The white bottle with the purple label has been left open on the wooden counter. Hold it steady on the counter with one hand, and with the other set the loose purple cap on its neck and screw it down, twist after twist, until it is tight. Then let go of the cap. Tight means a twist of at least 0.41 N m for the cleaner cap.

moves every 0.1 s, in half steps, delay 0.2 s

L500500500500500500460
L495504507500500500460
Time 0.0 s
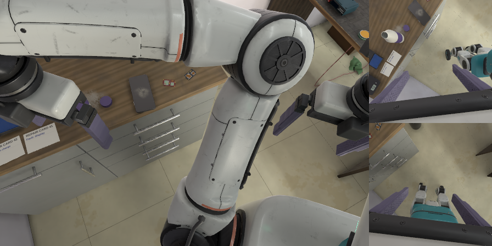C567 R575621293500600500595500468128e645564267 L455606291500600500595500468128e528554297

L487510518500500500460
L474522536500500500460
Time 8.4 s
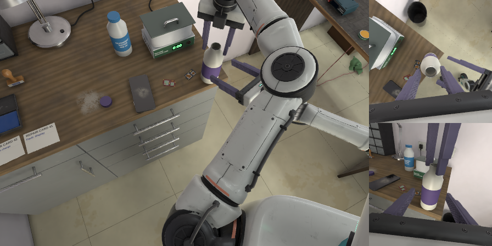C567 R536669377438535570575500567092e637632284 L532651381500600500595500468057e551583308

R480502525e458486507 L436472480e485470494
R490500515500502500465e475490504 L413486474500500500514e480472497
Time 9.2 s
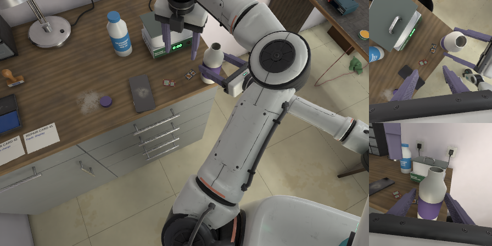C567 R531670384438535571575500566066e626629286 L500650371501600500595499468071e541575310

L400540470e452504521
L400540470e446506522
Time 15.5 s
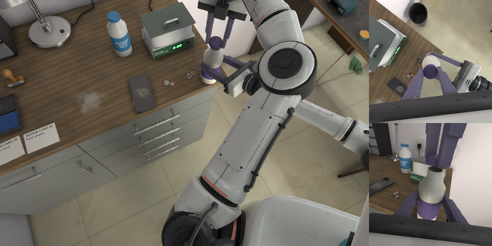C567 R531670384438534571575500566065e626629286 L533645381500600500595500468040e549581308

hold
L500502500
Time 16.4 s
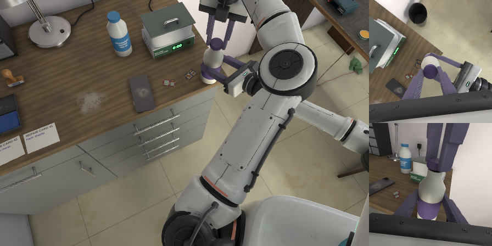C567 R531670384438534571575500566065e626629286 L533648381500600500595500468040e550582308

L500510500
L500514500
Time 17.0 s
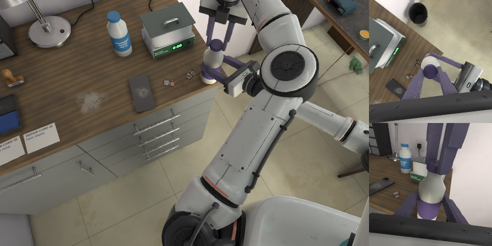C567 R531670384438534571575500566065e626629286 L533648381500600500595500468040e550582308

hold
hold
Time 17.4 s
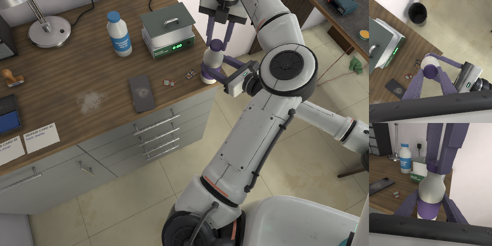C567 R531670384438534571575500566065e626629286 L533648381500600500595500468040e550582308

hold
L500504500
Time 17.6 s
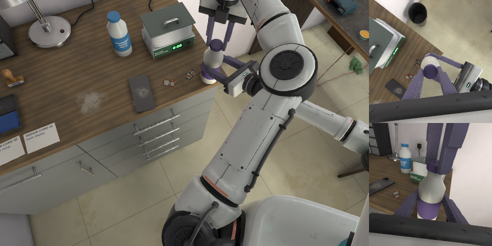C567 R531670384438534571575500566065e626629286 L533649381500600500595500468040e550582308

L500508500
L500508500
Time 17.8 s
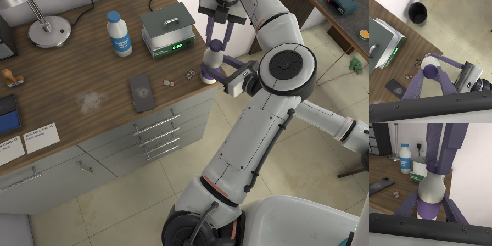C567 R531670384438534571575500566065e626629286 L533649381500600500595500468040e550582308

L500508500
L500508500
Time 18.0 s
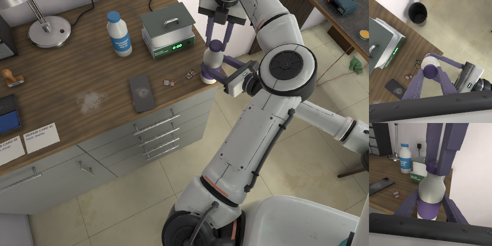C567 R531670384438534571575500566065e626629286 L533650381500600500595500468040e550583308

L500508502
L500510502
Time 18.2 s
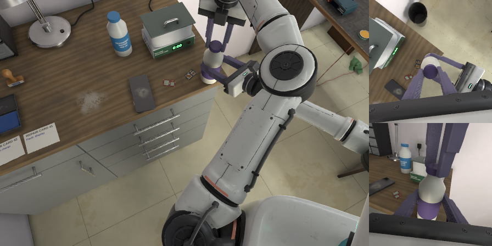C567 R531670384438534571575500566065e626629286 L533650381500600500595500468040e550583308

hold
L500512502
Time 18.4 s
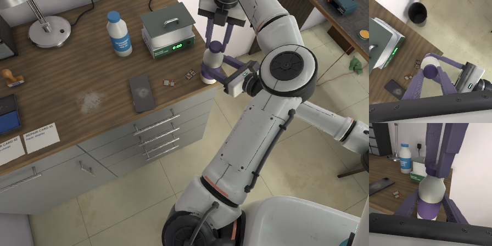C567 R531670384438534571575500566065e626629286 L533650381500600500595500468040e550583308

hold
hold
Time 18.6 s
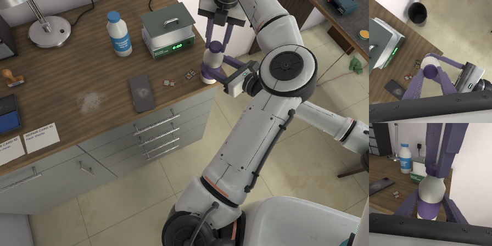C567 R531670384438534571575500566065e626629286 L533650381500600500595500468040e550583308

L500508502500516500500
L500504502500534500500
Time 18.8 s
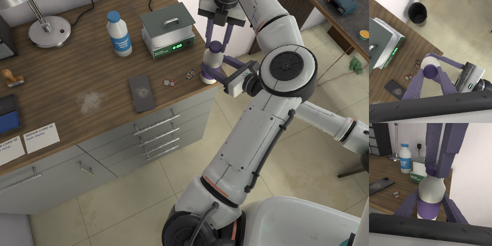C567 R531670384438534571575500566065e626629286 L533650381500600500595500468040e550583308

L500504500500550502500
L500504500500566500500
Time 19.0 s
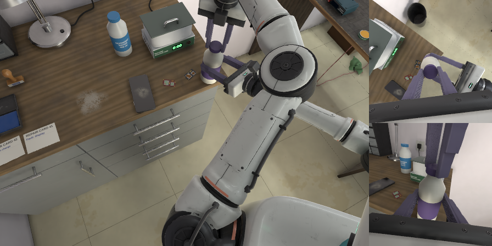C567 R531670384438534571575500566065e626629286 L533650381500600500592500460040e550583308

L500504500500584500500
L500504502500596502500e492488499
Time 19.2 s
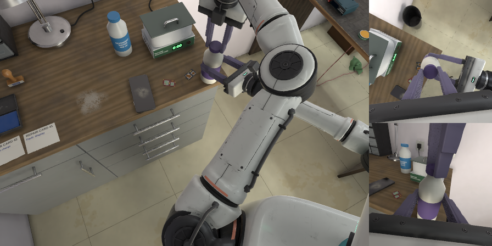C567 R531670384438534571575500566065e626630286 L533650381500600500581500442040e550582308

L500504500500600502500
L500504500500602500500
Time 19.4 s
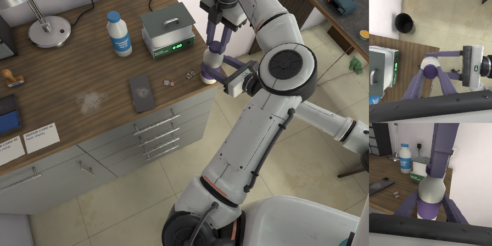C567 R531670384438534571575500566065e626630286 L533650381500600500558500418040e549581308

L500504500500602500500
L500504500500602500500
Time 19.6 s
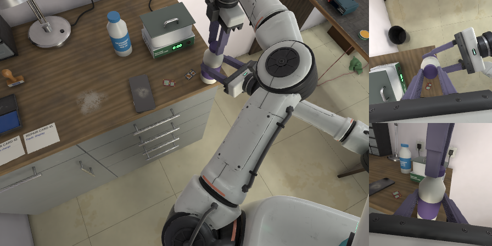C567 R531670384438534571575500566065e626630286 L533650381500600500523500403040e548579308

L500504500500602500500e488484498
L500504500500602500500
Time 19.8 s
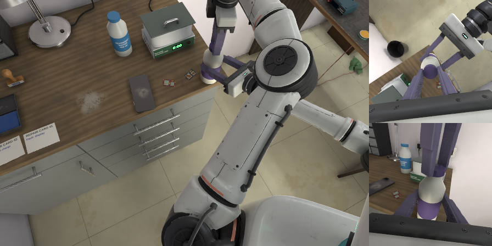C567 R531670384438534571575500566065e626630286 L533650381500600500475500403040e547579308

L500504500500600500500
L500504500500600500500
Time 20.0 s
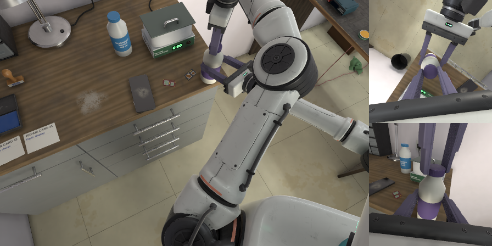C567 R531670384438534571575500566065e626629286 L533650381500600500448500414040e546577308

L500504500500602500500
L500504500500602500500e496494497
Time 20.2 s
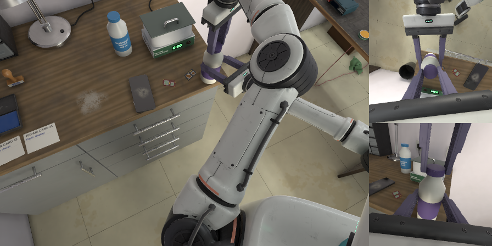C567 R531670384438534571575500566065e626629286 L533651381500600500420500440040e545576308

L500504500500600498500e504502499
L500504500500600498500
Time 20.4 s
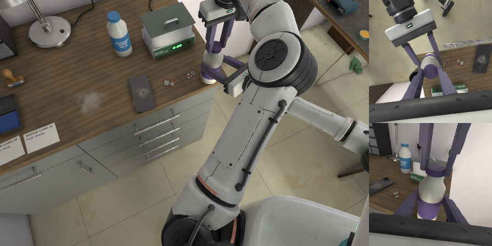C567 R531670384438534571575500566065e626629286 L533651381500600500403500475040e544575308

L500504500500602500500
L500504500500602500500e502502498
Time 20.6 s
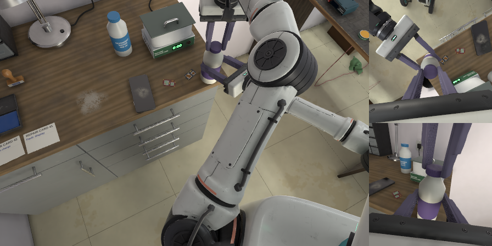C567 R531670384438534571575500566065e626629286 L533651381500600500401500512040e544575308

L500504500500600500500
L500504500500598500500e504504501
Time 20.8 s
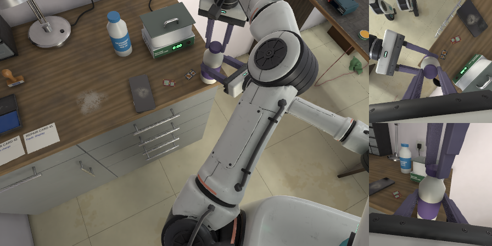C567 R531670384438534571575500566065e626629286 L533651381500600500418500557040e544575307

L500504500498584500500
L500504500500562500512
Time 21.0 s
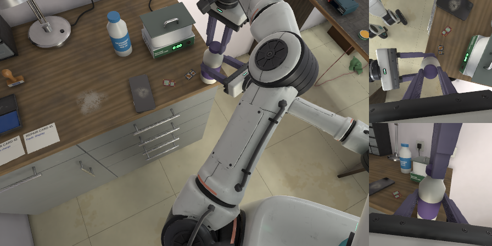C567 R531670384438534571575500566065e626629286 L533651381500600500445500583040e545575307

L500504500500534500500
hold
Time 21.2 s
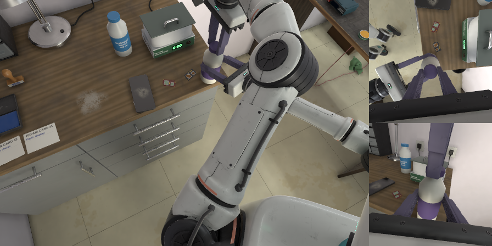C567 R531670384438534571575500566065e626629286 L533651381500600500467500594040e544575307

hold
L500498500500496498500
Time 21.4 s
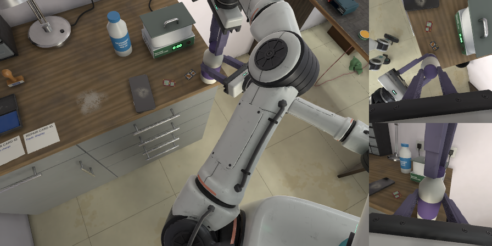C567 R531670384438534571575500566065e626629286 L533651381500600500471500596051e544575307

L500498500500474498500
L498498500500448500500
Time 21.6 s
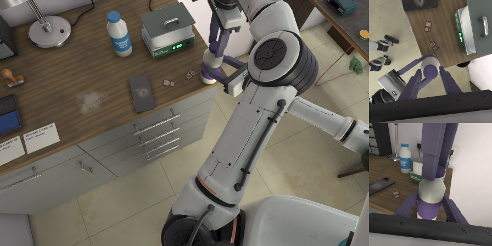C567 R531670384438534571575500566065e626629286 L533651381500600500471500596052e544575307

L500500500500428500500
L500500500500418500500
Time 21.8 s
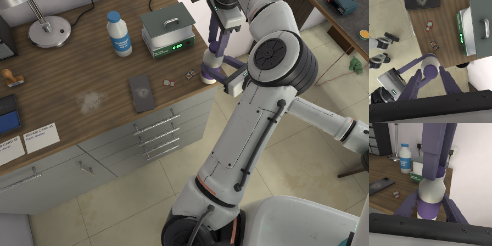C567 R531670384438534571575500566065e626629286 L533651381500600500453500588052e545575307

L500500500500414500500
L502500500500412500500
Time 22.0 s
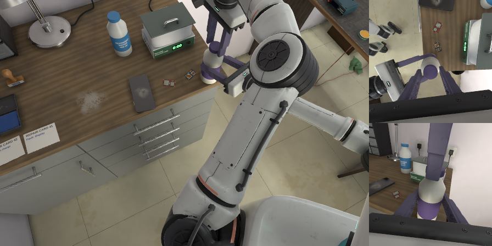C567 R531670384438534571575500566065e626629286 L533651381500600500434500575052e546577307

L500500500500412500500
L500500500500412500500
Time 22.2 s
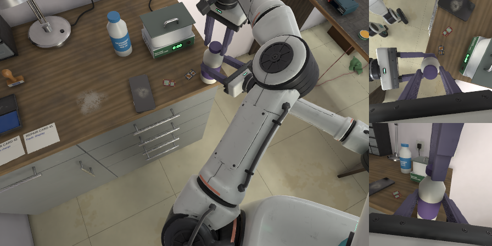C567 R531670384438534571575500566065e626629286 L533651381500600500413500549052e547578307

L500500500500412500500
L500500500500412500500
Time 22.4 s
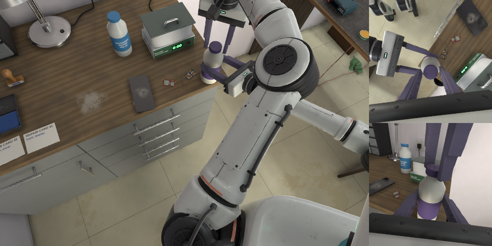C567 R531670384438534571575500566065e626629286 L533651381500600500402500517052e548579308

L500500500500412500500
L500500500500414500500e504506503
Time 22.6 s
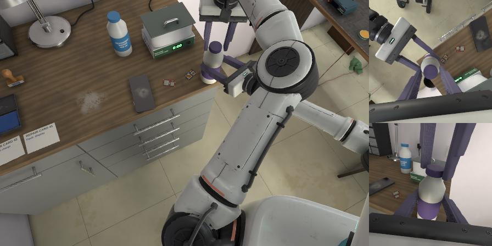C567 R531670384438534571575500566065e626629286 L533651381500600500401500484052e549581308

L500500500500426500500
L498502500500440500500
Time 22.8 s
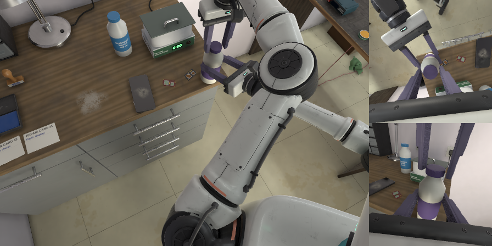C567 R531670384438534571575500566065e626629286 L533651381500600500412500452052e550582308

L500502500500466500500
hold
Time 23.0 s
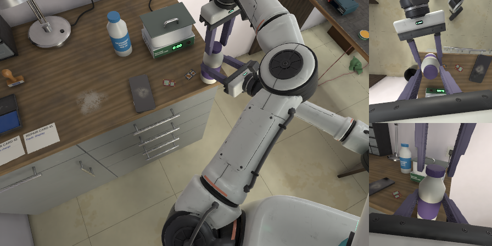C567 R531670384438534571575500566065e626629286 L533651381500600500432500427052e550582308

hold
L500500500500500500460
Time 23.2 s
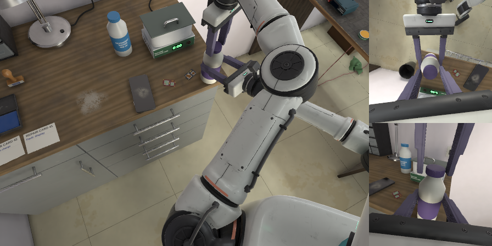C567 R531670384438534571575500566065e626629286 L533651381500600500435500424052e551583308

L500500500500500500460
L500500500500500500460
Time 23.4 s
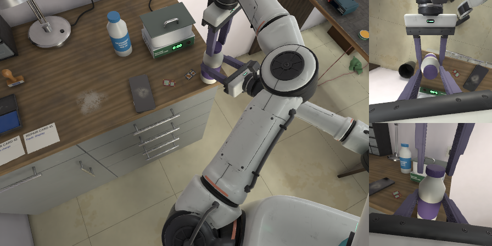C567 R531670384438534571575500566065e626629286 L533651381500600500435500424052e551583308

hold
L500500502500500500460
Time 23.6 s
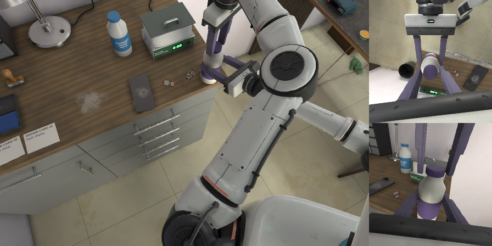C567 R531670384438534571575500566065e626629286 L533651381500600500435500424048e551583308

L500500500500500500490
L500500500500500500490
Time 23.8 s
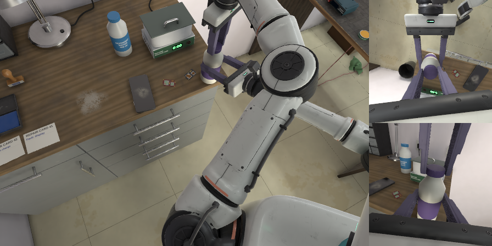C567 R531670384438534571575500566065e626629286 L533651381500600500435500424039e550583308

L500500500500500500490
hold
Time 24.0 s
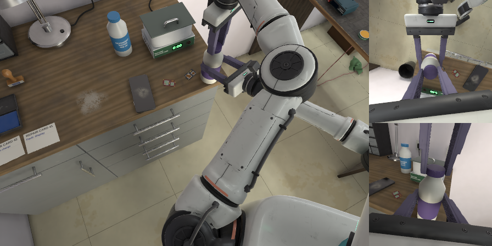C567 R531670384438534571575500566065e626629286 L533651381500600500435500424039e551583308

hold
hold
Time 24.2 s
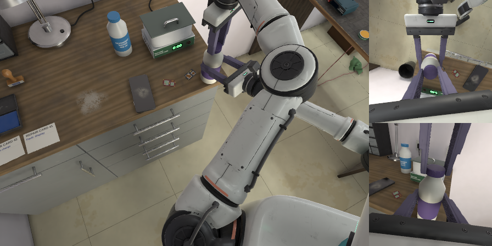C567 R531670384438534571575500566065e626629286 L533651381500600500435500424039e551583308

hold
L500500500500528500500
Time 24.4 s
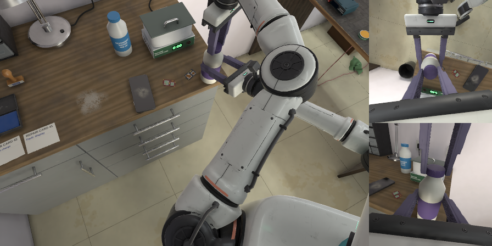C567 R531670384438534571575500566065e626629286 L533651381500600500435500424039e551583308

L500502500500558500500
L500502500500576500500
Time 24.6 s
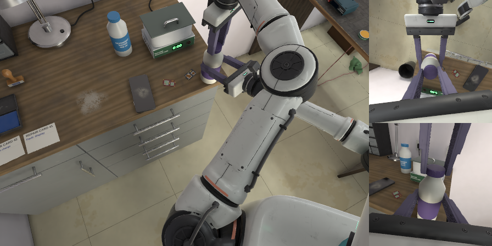C567 R531670384438534571575500566065e626629286 L533651381500600500433500426039e550582308

L500502502500586500500e490486500
L500502502500592500500
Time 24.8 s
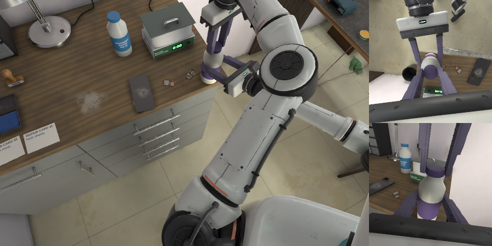C567 R531670384438534571575500566065e626629286 L533651381500600500412500452039e550582308

L500502500500594500500
L500502500500592500500
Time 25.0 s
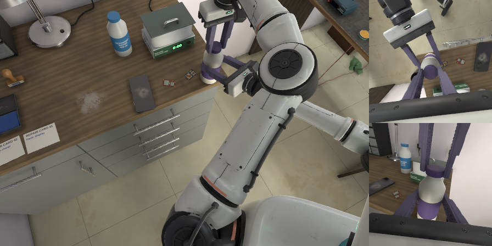C567 R531670384438534571575500566065e626629286 L533651381500600500403500477039e549580308

L500502500500592500500
L500502502500594500500
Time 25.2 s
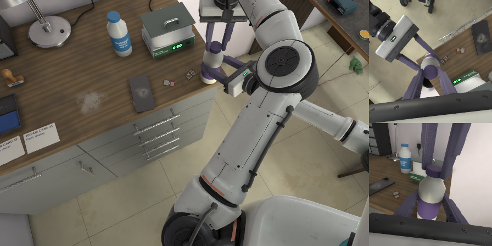C567 R531670384438534571575500566065e626629286 L533651381500600500401500512039e548579308

L500502502500592500500
L500502500500580500500e488488500
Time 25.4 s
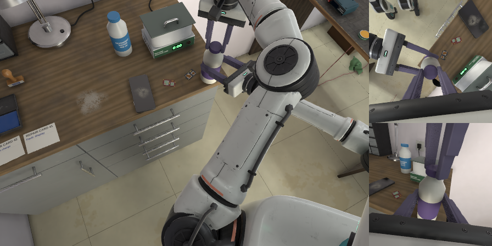C567 R531670384438534571575500566065e626629286 L533651381500600500411500546039e547578308

L500502500500568500500
L500502500500556500500
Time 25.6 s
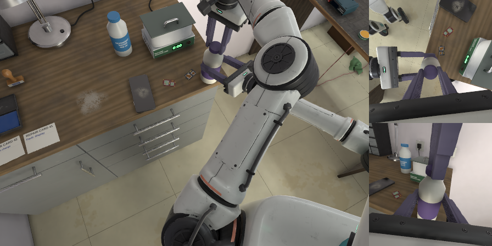C567 R531670384438534571575500566065e626629286 L533651381500600500436500577039e546577308

L500502500500544500500
L500502500500534500500
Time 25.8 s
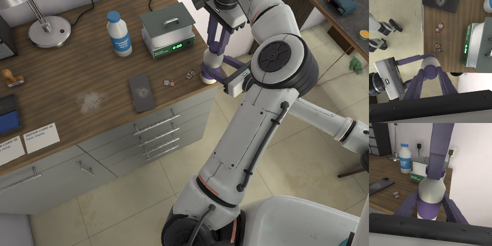C567 R531670384439534571576500565065e626630286 L533651381500600500450500587039e545576307

R500500498500496500490 L500502500500526500500
hold
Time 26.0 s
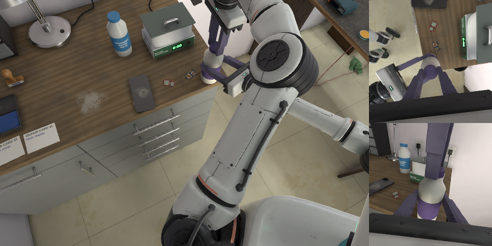C567 R531670384439535572576500565064e626630286 L533651381500600500463500593039e545575307

hold
L500502500500506500500
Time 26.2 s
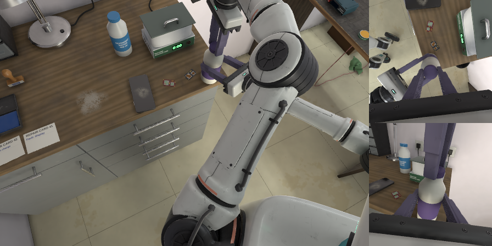C567 R531670384439535571576500565064e626630286 L533651381500600500470500595039e545575307

hold
hold
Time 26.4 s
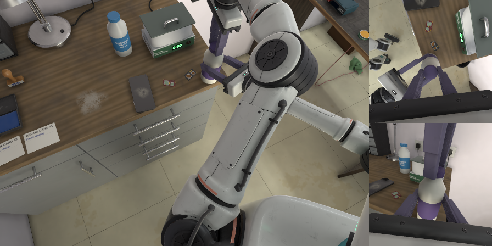C567 R531670384439535572576500565064e626630286 L533651381500600500470500595039e545575308

L500502500500514500500
L498502500500524500500
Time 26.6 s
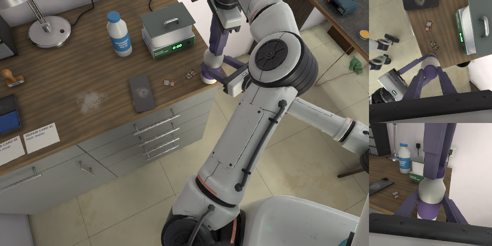C567 R531670384439535572576500565064e626630286 L533651381500600500471500596039e545575308

L498502500500520500500
hold
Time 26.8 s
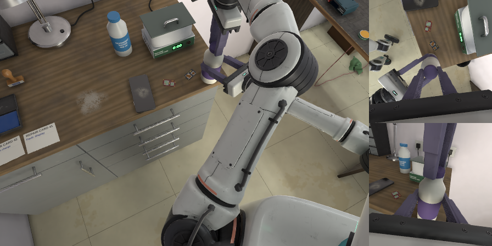C567 R531670384439535572576500565064e626630286 L533651381500600500476500597039e544575307

hold
R498500498500496500540
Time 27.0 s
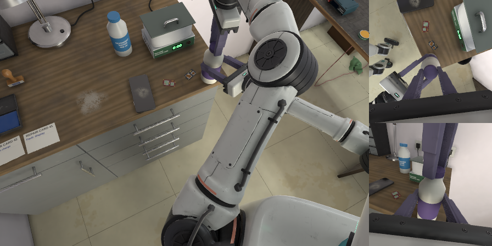C567 R531670384440535572576500565064e626630286 L533651381500600500480500598039e544575307

hold
hold
